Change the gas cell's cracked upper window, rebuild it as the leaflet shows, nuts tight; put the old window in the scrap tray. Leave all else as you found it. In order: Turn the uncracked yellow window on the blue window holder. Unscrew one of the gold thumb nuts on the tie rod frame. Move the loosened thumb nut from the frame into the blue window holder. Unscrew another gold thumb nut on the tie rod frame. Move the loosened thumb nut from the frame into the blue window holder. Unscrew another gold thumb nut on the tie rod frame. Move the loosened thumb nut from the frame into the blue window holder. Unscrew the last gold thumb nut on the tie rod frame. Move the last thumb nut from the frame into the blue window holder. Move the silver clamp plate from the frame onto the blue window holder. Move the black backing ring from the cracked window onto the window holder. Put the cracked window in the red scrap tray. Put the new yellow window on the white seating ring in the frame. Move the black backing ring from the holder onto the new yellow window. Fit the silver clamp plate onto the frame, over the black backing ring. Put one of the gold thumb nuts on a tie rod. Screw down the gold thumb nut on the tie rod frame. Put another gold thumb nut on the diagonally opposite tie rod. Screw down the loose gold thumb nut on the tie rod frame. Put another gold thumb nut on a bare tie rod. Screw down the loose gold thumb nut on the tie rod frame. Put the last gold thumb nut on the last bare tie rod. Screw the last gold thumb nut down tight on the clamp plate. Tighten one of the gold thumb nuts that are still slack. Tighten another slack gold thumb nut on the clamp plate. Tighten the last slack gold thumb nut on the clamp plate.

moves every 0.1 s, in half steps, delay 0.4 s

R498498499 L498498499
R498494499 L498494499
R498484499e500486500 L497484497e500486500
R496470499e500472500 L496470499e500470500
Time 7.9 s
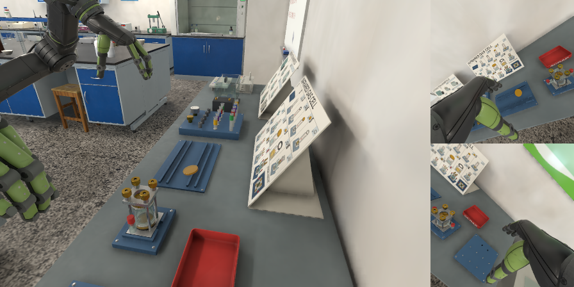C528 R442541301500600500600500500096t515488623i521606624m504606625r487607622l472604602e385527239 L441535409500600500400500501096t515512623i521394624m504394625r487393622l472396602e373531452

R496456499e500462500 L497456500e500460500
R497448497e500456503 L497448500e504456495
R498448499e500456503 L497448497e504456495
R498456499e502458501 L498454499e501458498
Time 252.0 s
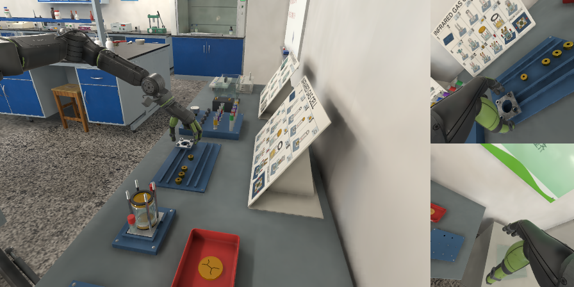C528 R428508259500600500591500458096t515488623i521606624m504606625r487607622l472604602e351495227 L472606453501600501402501517070t515496625i524411626m506411625r490459566l479461559e380526468

Lt500498500i499500500m500501500
Lt501494499i499500499m500501499r500500498l500499499
Lt501487499i499504500m500504499r500500497l501500497
Lt501485498i500506499m500507498l501499497
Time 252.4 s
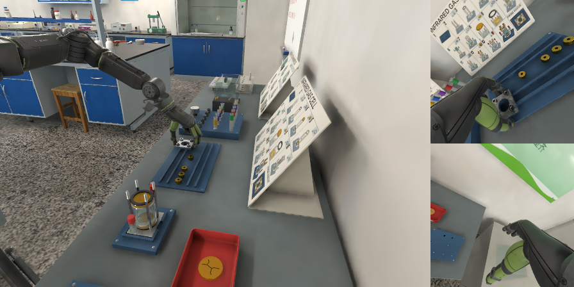C528 R428508259500600500591500458096t515488623i521606624m504606625r487607622l472604602e351495227 L472608453501600501402501517056t515489625i524418626m506418626r490459566l479461559e381526467

Lt501483498i500510499m500511498r500500497
L497492500i499511499r500500497l501500498
L497482497i499510499l500500498
L497466495r500500497l500500498
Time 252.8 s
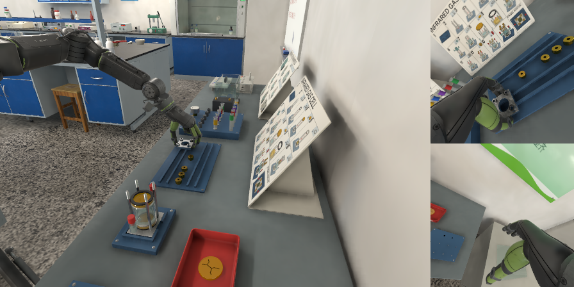C528 R428508259500600500591500458096t515488623i521606624m504606625r487607622l472604602e351495227 L472608453501600501402501517054t515487624i523418626m506418625r490460563l479461557e381526467

L496450486t500482497l500500498
L493432468
L491420450r500499498l500499498
Re503500500 L488420437e487502502
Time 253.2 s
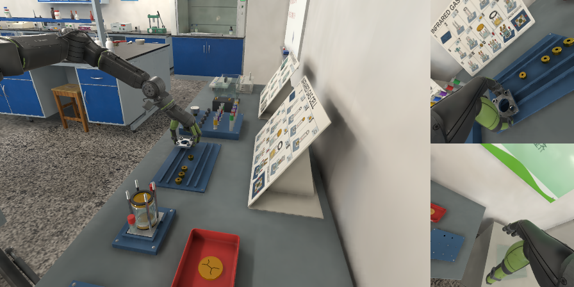C528 R428508259500600500591500458096t515488623i521606624m504606625r487607622l472604602e351495227 L472605453501600501402501517053t515487624i523419625m506420625r490460560l479460554e379526468

L489426427e499504502
L489430421t501482498r500499498l500499499e508502499
L490438417
L486444412
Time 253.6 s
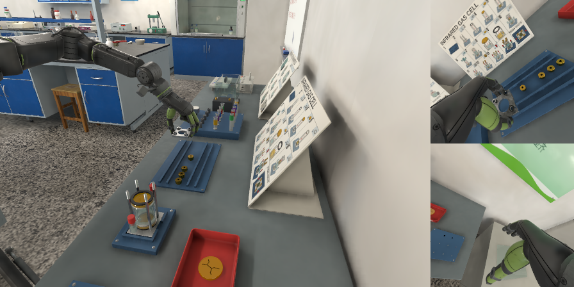C528 R428508259500600500591500458096t515488623i521606624m504606625r487607622l472604602e351495227 L470590443501600501402501517053t515487624i523420625m506420625r490459558l479459552e375525469

L486452406
L486462403500502500500
L486472400
L485482398
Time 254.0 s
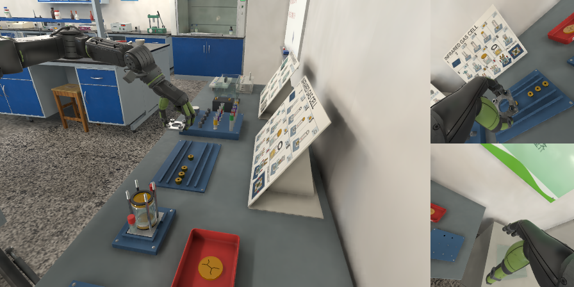C528 R428508259500600500591500458096t515488623i521606624m504606625r487607622l472604602e351495227 L469576425501600501402501517053t515488624i523420625m506420625r490458556l478459551e379525468

L485490398
L484496396
L484498396
L485500398
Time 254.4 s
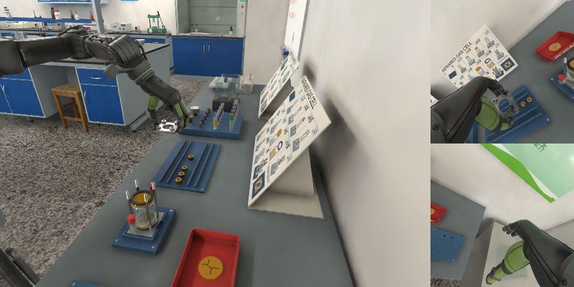C528 R428508259500600500591500458096t515488623i521606624m504606625r487607622l472604602e351494227 L467570403502600501402501518053t515488624i523420625m506420625r490458556l478459551e391525464

Re500500500 L484502399e582496439
L484502396e581492427
L486502400
L485516416
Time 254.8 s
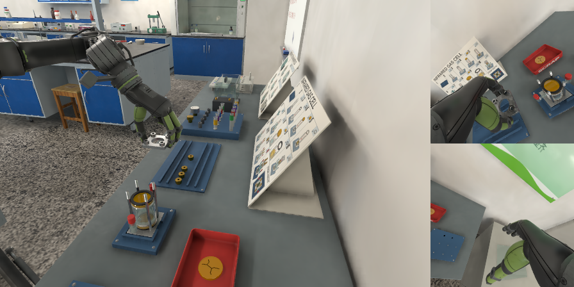C528 R428508259500600500591500458096t515488623i521606624m504606625r487607622l472604602e351494227 L465570383501600501402501518053t515488624i523420625m506420625r490458556l478459551e404525458

L490528436
L493530465
L495526490
L497516500
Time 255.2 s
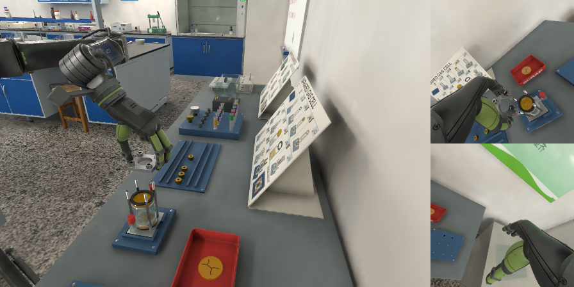C528 R428508259500600500591500458096t515488623i521606624m504606625r487607622l472604602e351494227 L463573360501600502402501518053t515488624i523420625m506420625r490458556l478459551e424525440

hold
hold
hold
L497500500
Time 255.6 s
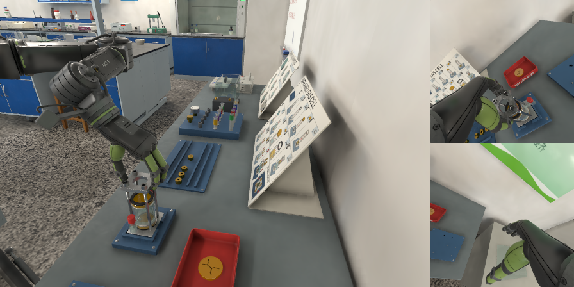C528 R428508259500600500591500458096t515488623i521606624m504606625r487607622l472604602e351494227 L462579355501600502402501518053t515488624i523420625m506420625r490458556l478459551e427527435

L496502499500498500500
L494504500
L497504500
L497504500
L497504500
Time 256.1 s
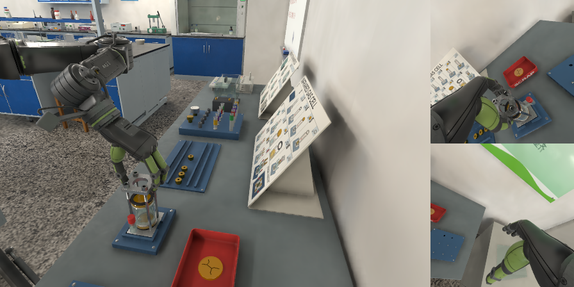C528 R428508259500600500591500458096t515488623i521606624m504606625r487607622l472604602e351494227 L462579355501600502402501518053t515488624i523420625m506420625r490458556l478459551e428527435

hold
hold
hold
hold
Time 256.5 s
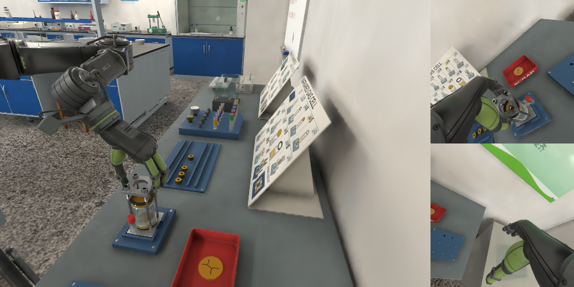C528 R428508259500600500591500458096t515488623i521606624m504606625r487607622l472604602e351494227 L462581355501600502401501517053t515488624i523420625m506420625r490458556l478459551e428528435

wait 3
L499504502
L499510502
L497512500500498500500
L497510500
L497508500
L497506500
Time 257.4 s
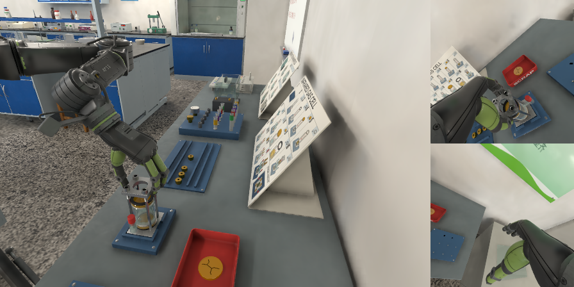C528 R428508259500600500591500458096t515488623i521606624m504606625r487607622l472604602e351494227 L462582355501600501402501517053t515488624i523420625m506420625r490458556l478459551e427529435

L497506500
L497506500
hold
L497504500
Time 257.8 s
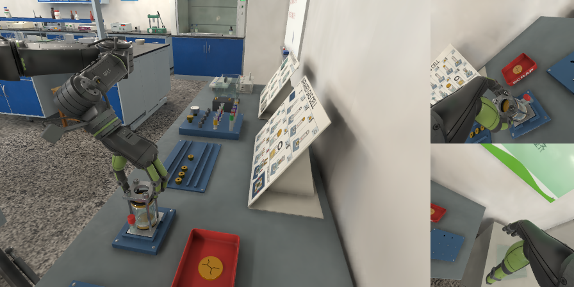C528 R428508259500600500591500458096t515488623i521606624m504606625r487607622l472604602e351494227 L462584355501600502401501516053t515488624i523420625m506420625r490458556l478459551e428529435

hold
hold
L497500500500502500500
L499496502
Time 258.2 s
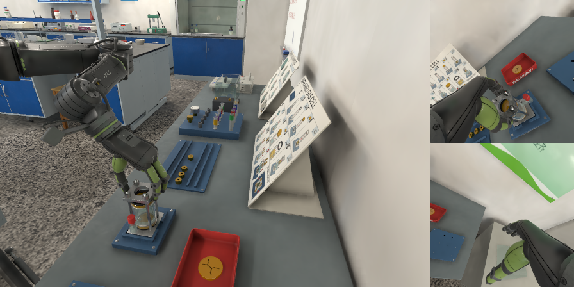C528 R428508259500600500591500458096t515488623i521606624m504606625r487607622l472604602e351494227 L462585355502600501401502516053t515488624i523420625m506420625r490458556l478459551e428530435

L499496502
hold
L497498500
L497500500
L497504500
L497506500
